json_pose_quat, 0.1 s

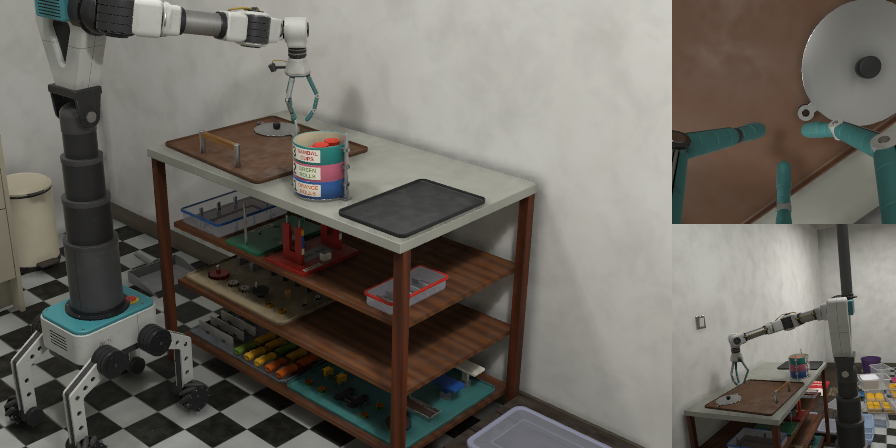R 714 -198 78, 0 0 -100, 97 23 0, 41, tips 0 -28 200, 23 13 200, -23 13 200. Base. Camera -1526 -2313 995, 69 61 -39, 66 -75 0
{"arm": {"position": [0.714, -0.198, 0.078], "rotation": [0.000, -0.622, -0.783, 0.001], "gripper": 0.041, "thumb": [0.000, -0.028, 0.200], "index": [0.023, 0.013, 0.200], "middle": [-0.023, 0.013, 0.200]}, "base": [0.000, 0.000, 0.000]}

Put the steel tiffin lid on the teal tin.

{"arm": {"position": [0.714, -0.199, 0.078], "rotation": [0.001, -0.622, -0.783, 0.000], "gripper": 0.042, "index": [0.024, 0.013, 0.200], "middle": [-0.024, 0.013, 0.200]}, "base": [0.008, 0.047, 0.000]}
